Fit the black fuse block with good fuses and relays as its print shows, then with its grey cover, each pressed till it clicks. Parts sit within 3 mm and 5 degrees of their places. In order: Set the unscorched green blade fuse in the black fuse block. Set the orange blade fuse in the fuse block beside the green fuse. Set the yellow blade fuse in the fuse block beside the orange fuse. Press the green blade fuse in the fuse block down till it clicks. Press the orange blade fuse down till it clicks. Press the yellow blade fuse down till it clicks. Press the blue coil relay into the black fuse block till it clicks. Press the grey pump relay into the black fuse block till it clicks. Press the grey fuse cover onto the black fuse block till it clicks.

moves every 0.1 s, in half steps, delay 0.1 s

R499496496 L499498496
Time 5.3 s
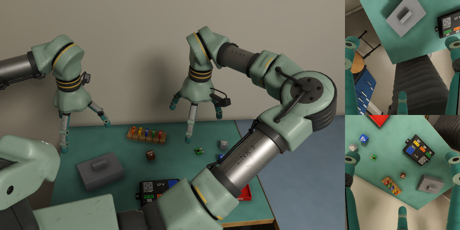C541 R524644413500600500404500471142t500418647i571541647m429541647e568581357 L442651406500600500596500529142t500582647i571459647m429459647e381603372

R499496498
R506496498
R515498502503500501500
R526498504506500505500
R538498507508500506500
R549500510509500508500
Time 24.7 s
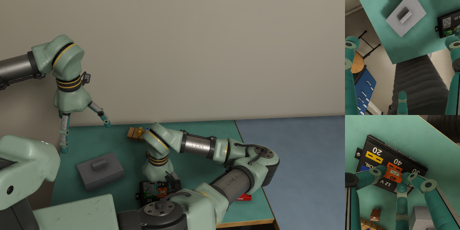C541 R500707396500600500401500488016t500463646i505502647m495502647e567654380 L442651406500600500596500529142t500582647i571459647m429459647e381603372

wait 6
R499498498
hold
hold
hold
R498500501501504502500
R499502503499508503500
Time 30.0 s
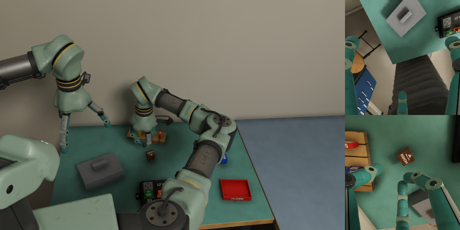C541 R485703447500600499447499415027t500455647i509505647m492505647e541646401 L442651406500600500596500529142t500582647i571459647m429459647e381602372

R470516599502444499500
R474514584504452499500
R481512560504464501500
R488506535503478501500
hold
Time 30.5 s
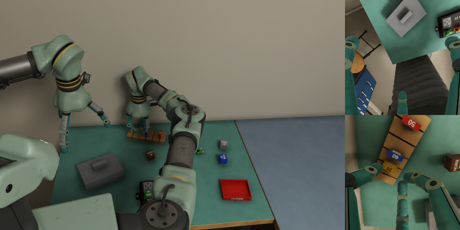C541 R480707467500600499482499402027t500455647i509505647m492505647e520644408 L442651406500600500596500529142t500582647i571459647m429459647e382602372

R498498501502498499500
hold
hold
hold
hold
hold
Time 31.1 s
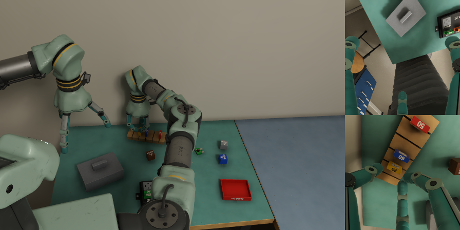C541 R479708469500600500484500401027t500455647i509505647m492505647e517644409 L442651406500600500596500529142t500582647i571459647m429459647e382602372

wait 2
R498510494
R498524494
R500534494
R501530496500498500500
R501520496
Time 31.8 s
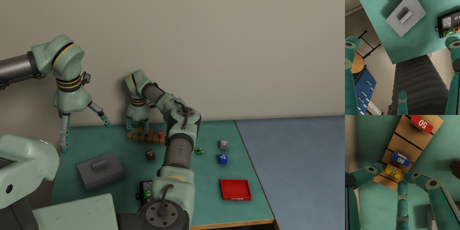C541 R479712468500600500484500401027t500455647i509505647m492505647e517646408 L442651406500600500596500529142t500582647i571459647m429459647e382602372

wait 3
R499496496
hold
Rt500505500i496497500m505497500
hold
Rt500506500i495497500
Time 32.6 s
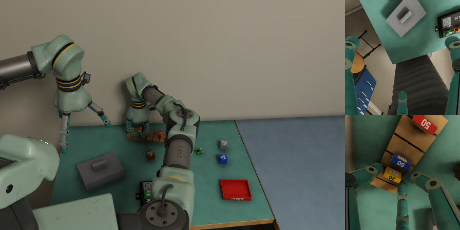C541 R479715468500600500485500401025t500456647i508505647m492505647e517648408 L442651406500600500596500529142t500582647i571459647m429459647e382602372

Rt500506499
Rt500502499i496499498m504498498
Rt500511497i486492490m515492490
Rt500520494i475486480m526486480
Rt500526491i470483473m532483472
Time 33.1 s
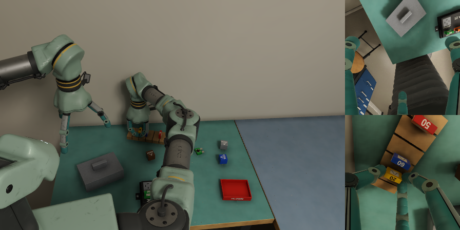C541 R479714468500600500485500401019t500461646i506503647m494502648e517648408 L442651406500600500596500529142t500582647i571459647m429459647e382602372

R499484496
R499464496t500526491i470484474m531483473
R503438489500504500500
R509418474500512500500
R521422447500526500500
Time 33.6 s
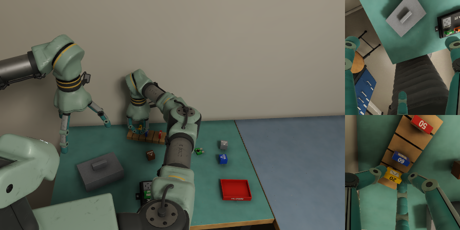C541 R480709468500600500484500401016t500463646i506502647m496502647e518645408 L442651406500600500596500529142t500582647i571459647m429459647e382602372

R534442416500542500500
R544466394500552500500
R548478384500558500500
R548484384498560501500
R548488384497560499500e586522452
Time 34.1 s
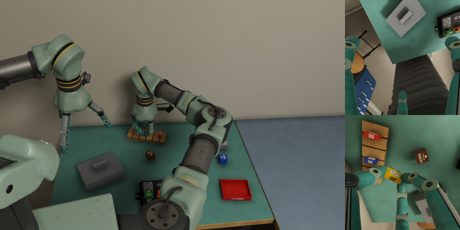C541 R487698450500600501454501411016t500463646i506502647m496502647e540641402 L442651406500600500596500529142t500582647i571459647m429459647e382602372

R548490384497560499500
R547494383497560499500
R548496384498560501500
R548500384498560501500
R548504384498560501500
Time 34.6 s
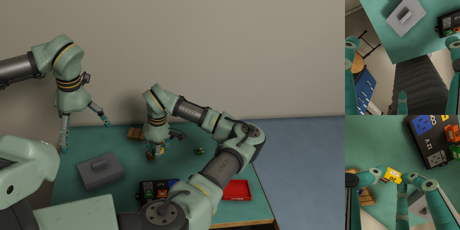C541 R499696424500600501418500443016t500463646i506502647m496502647e560644390 L442651406500600500596500529142t500582647i571459647m429459647e381603372

R548506384498560501500
R542518399500552500500
R532534421499540498500
R520548450497526499500
R509548476
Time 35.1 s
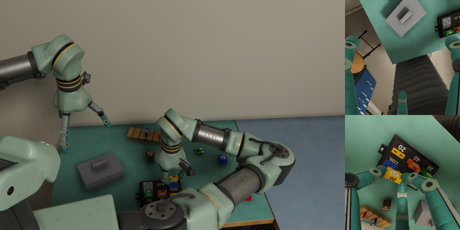C541 R509700400500600501402500482016t500463646i506502647m496502647e574646374 L442651406500600500596500529142t500582647i571459647m429459647e381603372

R501536491
R499518496500500500500
hold
hold
hold
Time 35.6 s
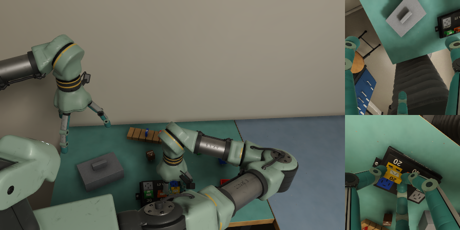C541 R511707397500600500401500488016t500463646i506502647m496502647e576649372 L442651406500600500596500529142t500582647i571459647m429459647e381603372

hold
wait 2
R498496501
hold
hold
R499498498
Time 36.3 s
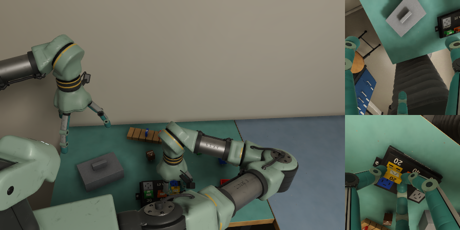C541 R511707398500600500401500488016t500463646i506502647m496502647e576649372 L442651406500600500596500529142t500582647i571459647m429459647e381603372

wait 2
R499500496504500501500
R499504496507500502500
R499510496
R501514496
R499516496502500499500
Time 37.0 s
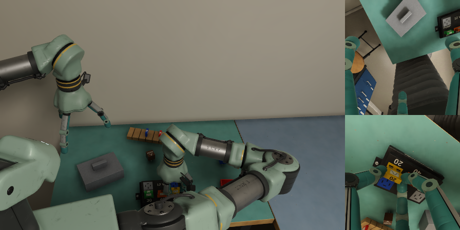C541 R511709398499600503401499488016t500463646i506502647m496502647e576649371 L442651406500600500596500529142t500582647i571459647m429459647e381603372

R499512498
R499510498
R499510496
hold
R499508498
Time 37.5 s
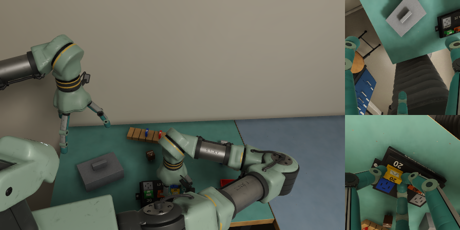C541 R511711398500600504401500488016t500463646i505502647m496502647e576650371 L442651406500600500596500529142t500582647i571459647m429459647e382603372

hold
hold
hold
Rt500488500i503503500m497502499
Rt500483499m496503500
